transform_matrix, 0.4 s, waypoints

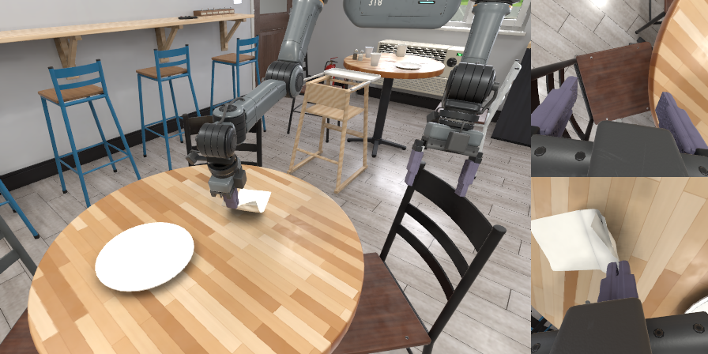R 510 -388 849, -27 2 -96, 96 -5 -27, 1. L 519 70 970, 29 -12 -95, -2 -99 11, 94. Base. Camera 1142 -162 1330, -83 -18 -52, -21 98 0
right matrix: 0.055 0.961 -0.270 0.510 0.998 -0.052 0.018 -0.388 0.004 -0.271 -0.963 0.849; gripper: 0.001
left matrix: 0.957 -0.024 0.290 0.519 0.010 -0.993 -0.116 0.070 0.291 0.114 -0.950 0.970; gripper: 0.094
base: 0.000 0.000 0.000

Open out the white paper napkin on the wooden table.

right matrix: 0.055 0.944 -0.326 0.530 0.998 -0.052 0.018 -0.388 0.000 -0.326 -0.945 0.814; gripper: 0.000
left matrix: 0.957 -0.024 0.289 0.519 0.010 -0.993 -0.117 0.070 0.289 0.115 -0.950 0.970
